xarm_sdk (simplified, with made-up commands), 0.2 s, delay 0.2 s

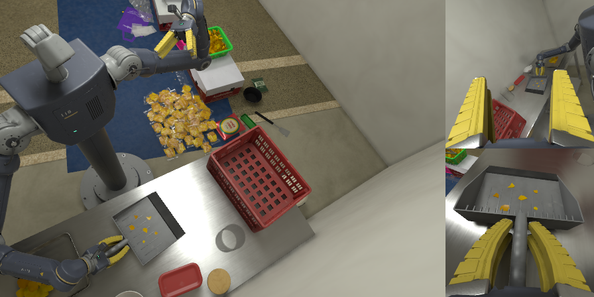R 516 -219 28, 12 78 -62, 99 -15 0, 28. L 221 341 502, 49 -87 -7, -80 -42 -43, 110. Camera 738 -168 1296, -16 41 -90, 73 66 18
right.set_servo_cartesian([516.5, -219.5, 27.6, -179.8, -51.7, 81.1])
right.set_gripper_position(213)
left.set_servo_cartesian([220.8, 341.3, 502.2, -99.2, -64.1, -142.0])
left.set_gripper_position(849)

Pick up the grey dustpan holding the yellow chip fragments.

right.set_servo_cartesian([516.3, -220.1, 27.9, -179.8, -51.7, 81.0])
right.set_gripper_position(0)
left.set_servo_cartesian([220.8, 341.4, 502.2, -99.2, -64.1, -142.0])
